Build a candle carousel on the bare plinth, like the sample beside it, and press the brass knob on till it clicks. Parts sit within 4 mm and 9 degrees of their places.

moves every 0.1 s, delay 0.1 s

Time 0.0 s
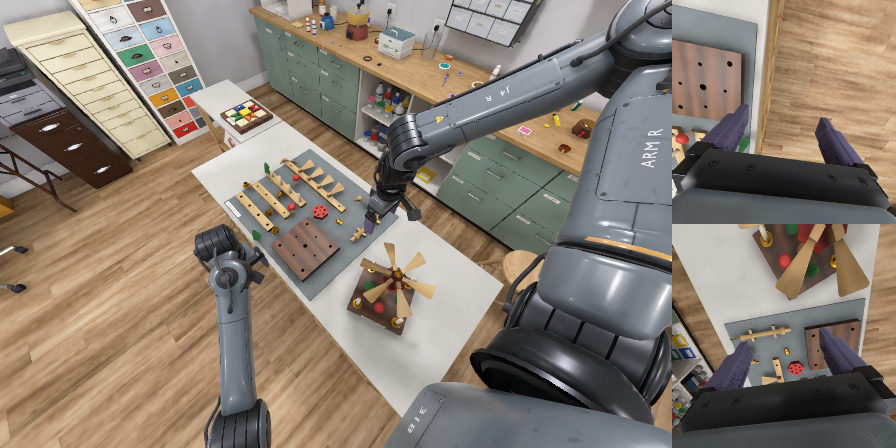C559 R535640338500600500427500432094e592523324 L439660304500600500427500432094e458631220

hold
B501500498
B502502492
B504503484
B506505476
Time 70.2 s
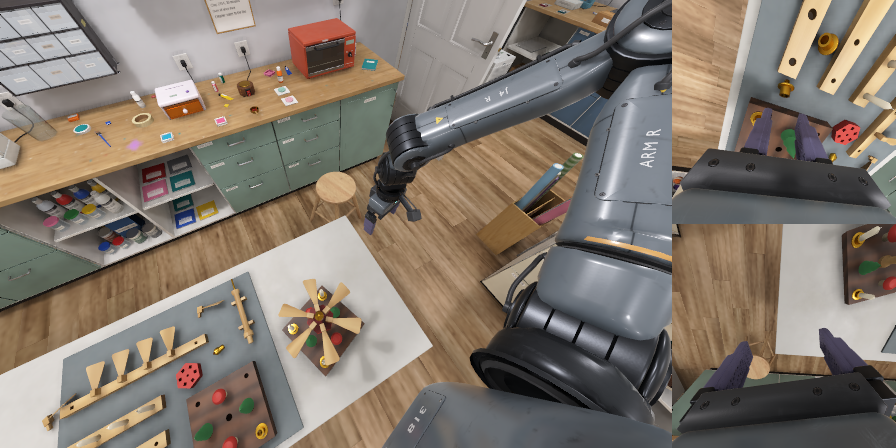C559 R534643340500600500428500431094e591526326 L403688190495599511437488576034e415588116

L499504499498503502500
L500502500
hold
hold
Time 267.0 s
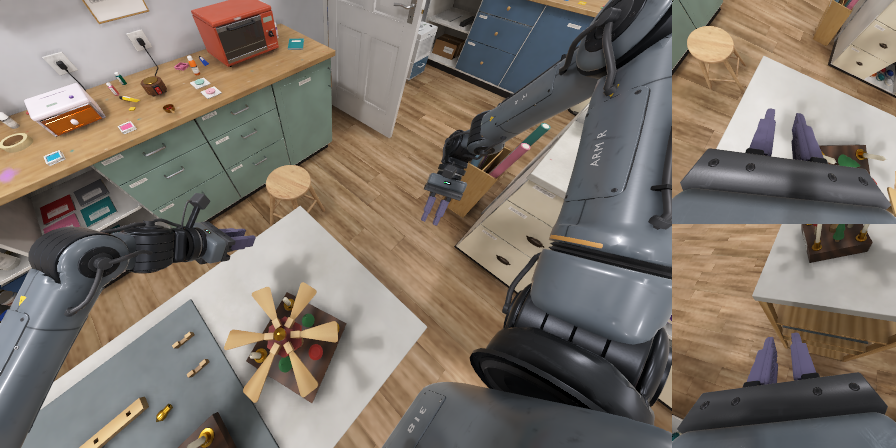C559 R566640335471569434409500541023e584524324 L440629315541576551583491446034e403584210

L457500471504486492500
L455501470503486493500
L456501470503487493500
L456502470504488493500
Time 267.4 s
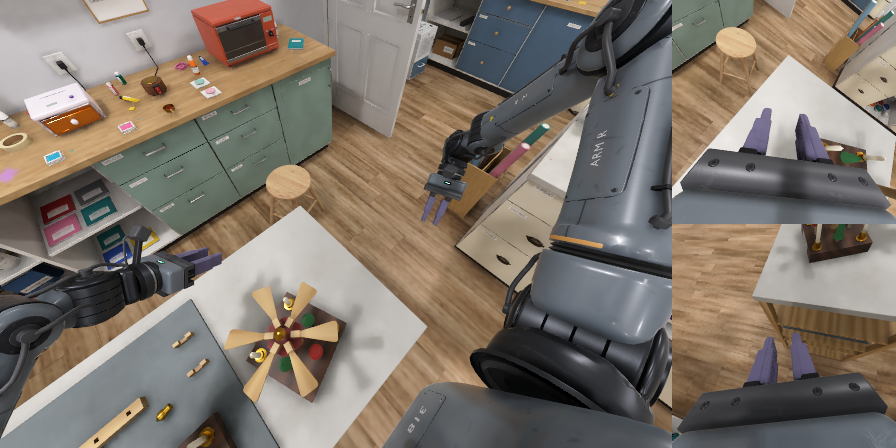C559 R566640334471569434409500541023e584524325 L421629302537568563592483465036e395590188

L455503470504488494500
L455503470503488494500
L456504471503488494500
L456505471503488494500
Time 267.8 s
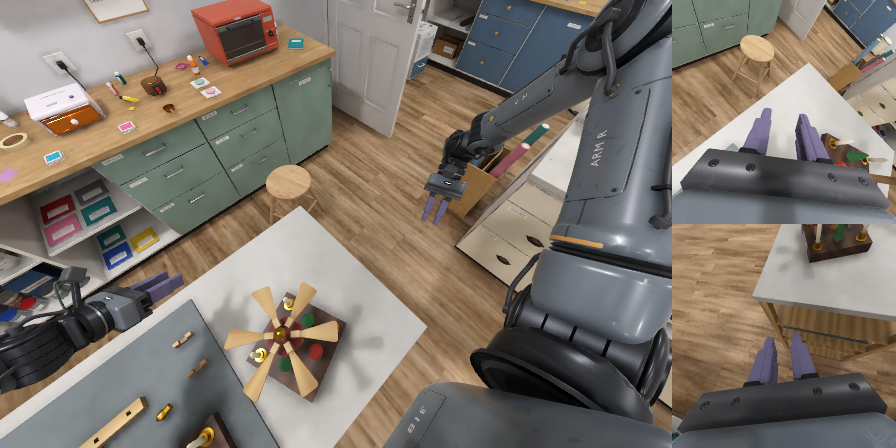C559 R566640335471569434409500541023e584524325 L401630289530561573595476481036e394592167

L455506470503488494500
L455507470503488494500
L456508470503488494500
L456509470503488494500
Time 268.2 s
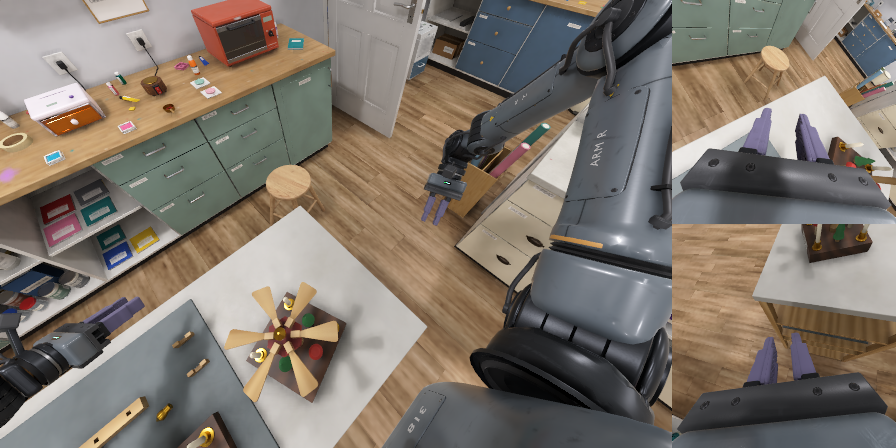C559 R566640334471569434409500541023e584524325 L382632275522555580594467497036e396592152

L456511470504488494500
L455513470504487493500
L456515470503487493500
L457517472503487494500
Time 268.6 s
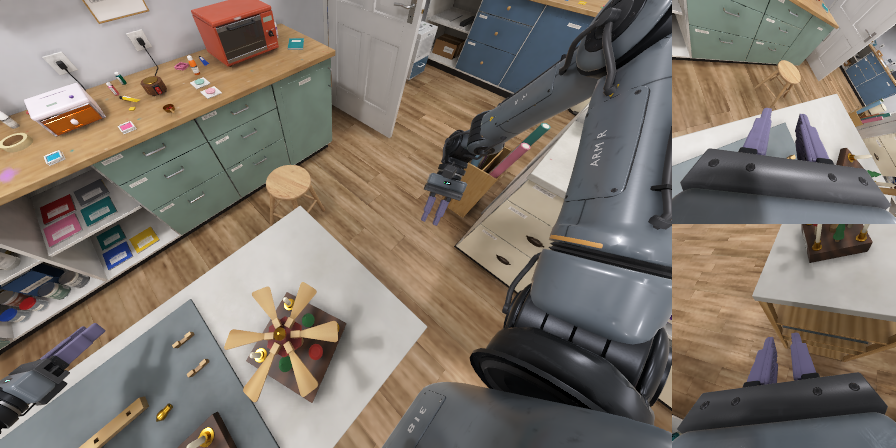C559 R566640334471569434409500541023e584524325 L364637264513550586590459511036e399592142

L458521472504486493500
L460525472504484492500
L463525471503484494500
L470517463501486498500
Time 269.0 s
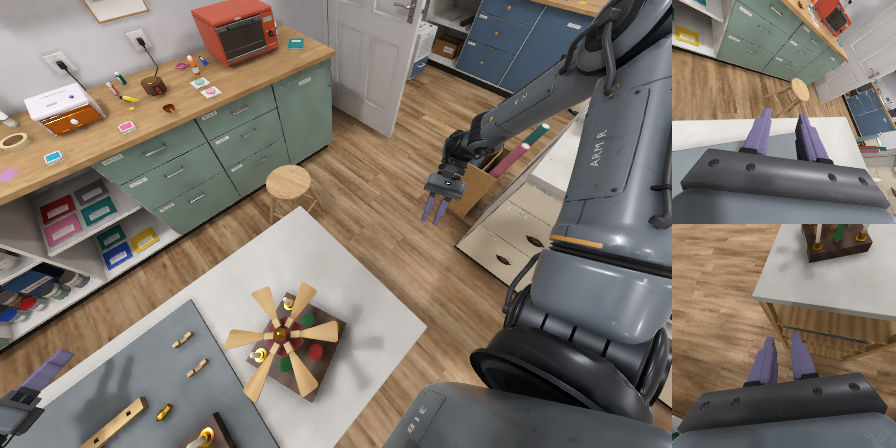C559 R566640334471569434409500541023e584524325 L346646251499545589581448527036e401595137

L477507453499487502500
L481502447497489504500
L483501447497490505500
L483501448497491504500
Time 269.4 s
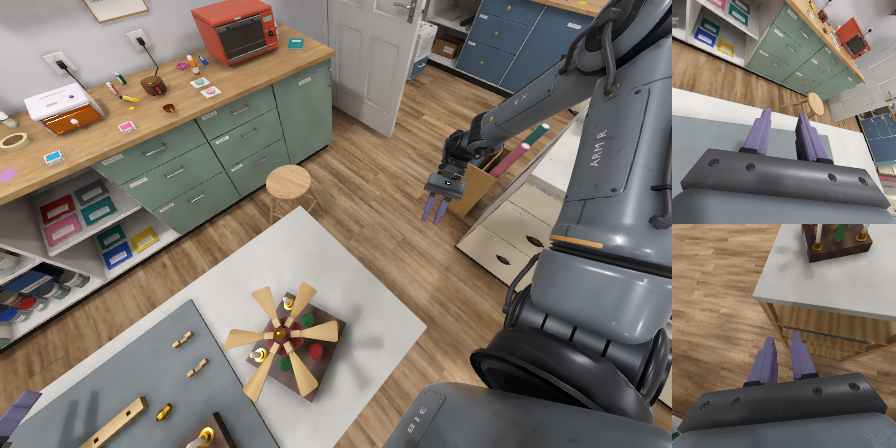C559 R566640334471569434409500541023e584524325 L334651231481545587574449543036e405591127

L484502448497492503500
L484502448498493504500
L484503447498493504500
L483503447498492503500
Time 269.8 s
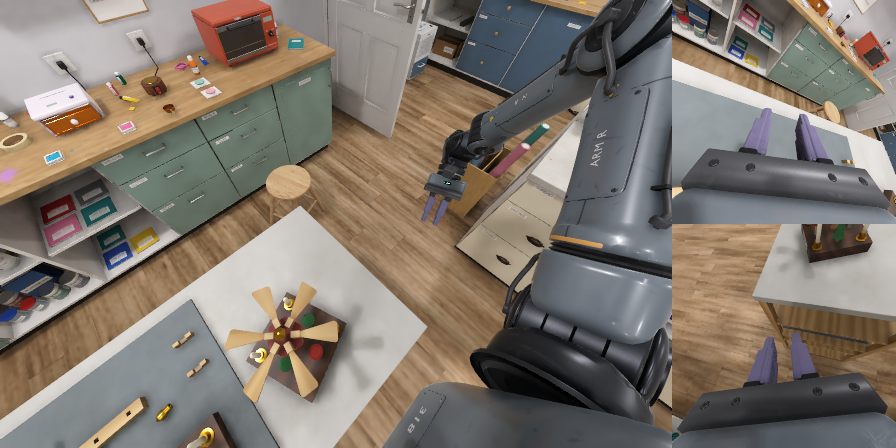C559 R566640334471569434409500541023e584524325 L326651205466547581571456555036e409580117

L483503447497492503500
L484504447497493503500
L484505447498493504500
L483506447498492504500
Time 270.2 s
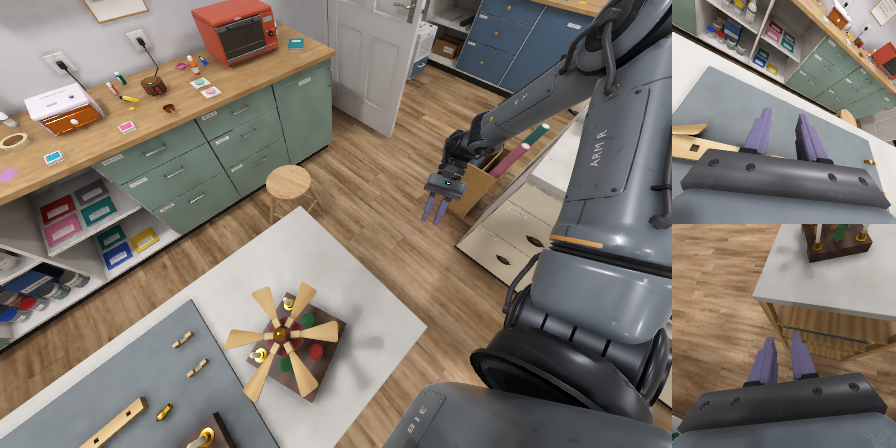C559 R566640334471569434409500541023e584524325 L319653181455549575566462565036e411572114

L484507448498492503500
L484508448497492503500
L484509448497491504500
L484511450497491504500
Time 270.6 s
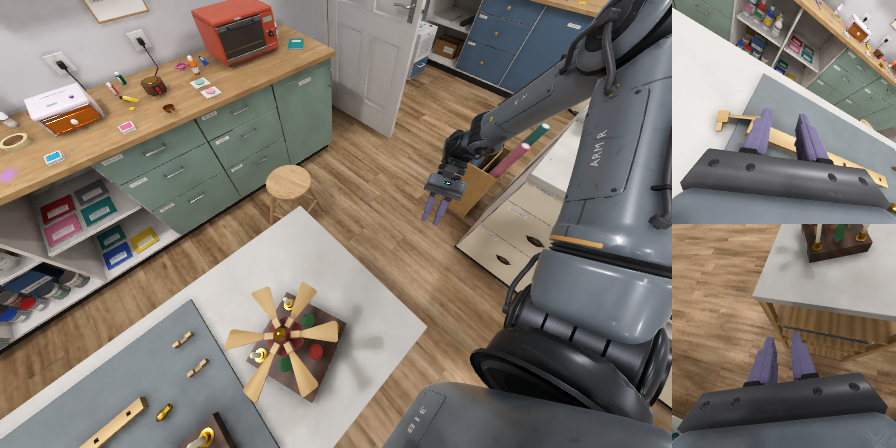C559 R566640334471569434409500541023e584524325 L312656158444549567559468574036e411572114

L486512455497492504500
L490511466498493503500
L493508478499494502500
L495505488499497502500
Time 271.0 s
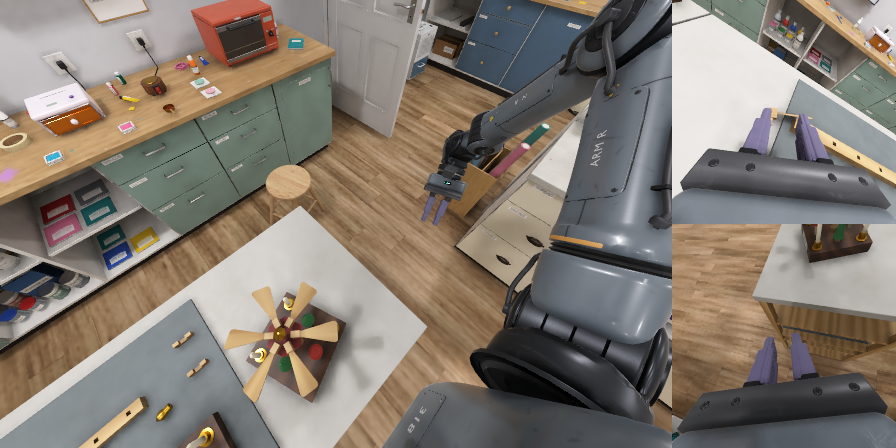C559 R566640334471569434409500541023e584524325 L307661140434548558552473581036e412579114

L497502494499498501500
hold
hold
L500501500
